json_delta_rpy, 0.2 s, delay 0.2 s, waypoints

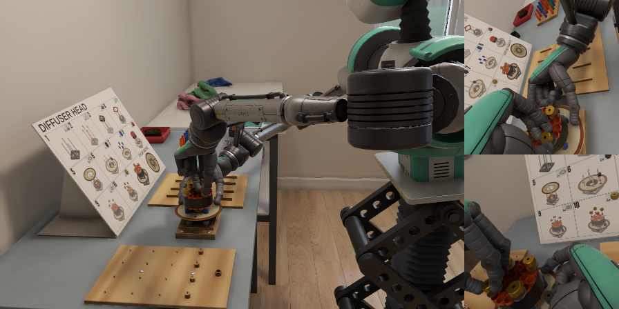R 526 91 879, 2 86 -51, 100 -2 1, 46, tips 18 5 124, 15 89 126, 6 44 74, -10 40 66, -21 39 59. L 506 136 931, -1 1 -100, -50 86 1, 7, tips 15 -36 124, 24 -59 125, 6 -57 124, -10 -43 56, -22 -41 51. Base. Camera 375 927 1296, 8 -94 -34, -100 -8 -2

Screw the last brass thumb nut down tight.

{"right": {"position": {"x": 0.4, "y": 0.5, "z": -4.6}, "rotation": {"roll": -0.3, "pitch": 0.5, "yaw": 0.6}, "thumb": {"thumb_x": -3.2, "thumb_y": -0.2, "thumb_z": 0.1}, "index": {"index_x": -1.2, "index_y": -0.6, "index_z": -0.1}, "middle": {"middle_x": 0.0, "middle_y": 0.0, "middle_z": 0.1}, "little": {"little_x": 0.5, "little_y": 0.0, "little_z": -1.3}}, "left": {"position": {"x": 0.8, "y": -0.8, "z": -0.3}, "rotation": {"roll": -0.3, "pitch": 0.0, "yaw": -48.3}, "grip": 0.00, "thumb": {"thumb_x": 1.6, "thumb_y": -11.6, "thumb_z": -3.8}, "index": {"index_x": -1.2, "index_y": 6.1, "index_z": -2.2}, "middle": {"middle_x": -0.1, "middle_y": 2.5, "middle_z": -1.1}, "ring": {"ring_x": -0.3, "ring_y": 0.5, "ring_z": 0.1}, "little": {"little_x": 0.7, "little_y": 1.0, "little_z": 0.7}}, "base": {"forward": 0.1, "left": -0.7, "turn_left": 0.0}}
